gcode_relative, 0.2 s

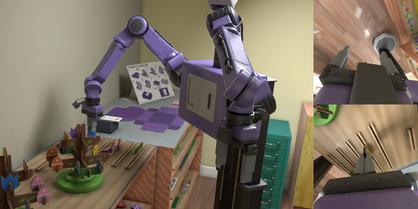R 413 -460 937, 1 -2 -100, 45 -89 2, 6. L 333 484 1149, 0 0 -100, 0 -100 0, 94. Base. Camera 922 1194 1560, -44 -86 -27, -90 44 6

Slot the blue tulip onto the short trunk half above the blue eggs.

T1 G91 G1 X-11.6 Y45.8 Z28.2 A0.1 B-0.1 C-3.5 S0.4
